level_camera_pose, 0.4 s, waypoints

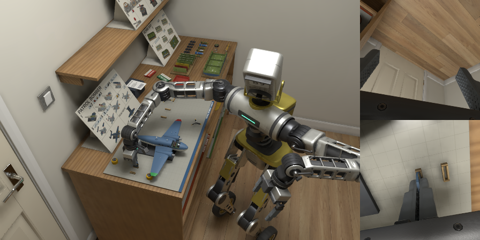R -267 1180 988, 0 100 0, -30 0 -95, 2. L 265 957 600, -33 94 -6, 18 0 -98, 110. Base. Camera 1228, -2 67 74, 100 3 0
R433795497500600500470500405002 L566739400467594494518500402110 B500500500

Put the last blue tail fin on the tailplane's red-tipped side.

R433790500500600500469500405000
